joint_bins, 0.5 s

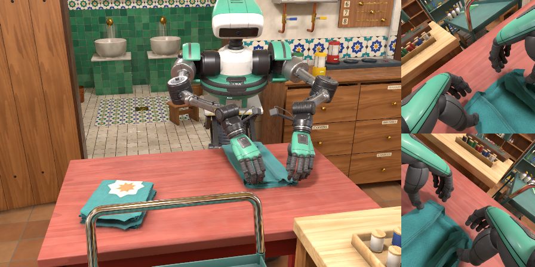R joints 92 11 -76 46 77 -55 14, 721 -10 46, -10 16 -98, 92 38 -3, 51, tips 15 14 124, 21 80 125, 4 80 125, -13 81 122, -28 83 109. L joints 87 28 -73 65 62 -59 38, 715 111 44, -5 -19 -98, -100 6 3, 45, tips 15 -17 124, 21 -77 125, 4 -77 126, -13 -78 122, -28 -80 110. Torso joints 175. Base. Camera 1882 -222 644, -93 3 -36, 4 100 -1

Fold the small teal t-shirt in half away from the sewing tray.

126 127 128 126 127 130 127 137 128 128 128 128 128 128 128 128 128 128 128 128 128 128 128 125 127 128 126 127 131 128 121 128 128 128 128 128 128 128 128 128 128 128 128 128 128 128 128 128 128 128
